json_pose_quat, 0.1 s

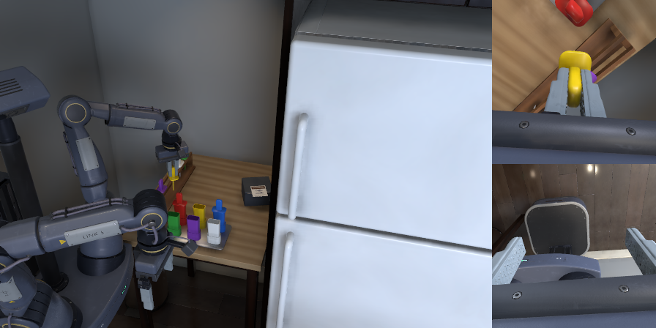R 418 -156 331, 0 0 -100, 0 -100 0, 110. L 214 453 218, -6 7 -100, -79 -62 1, 12. Base. Camera 743 -785 1114, -17 82 -54, 98 22 3
{"right": {"position": [0.418, -0.156, 0.331], "rotation": [0.001, 1.000, 0.001, -0.001], "gripper": 0.110}, "left": {"position": [0.214, 0.453, 0.218], "rotation": [0.019, -0.898, 0.437, 0.045], "gripper": 0.012}, "base": [0.000, 0.000, 0.000]}

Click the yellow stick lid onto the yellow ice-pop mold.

{"left": {"position": [0.247, 0.447, 0.220], "rotation": [0.021, -0.946, 0.320, 0.037], "gripper": 0.007}}
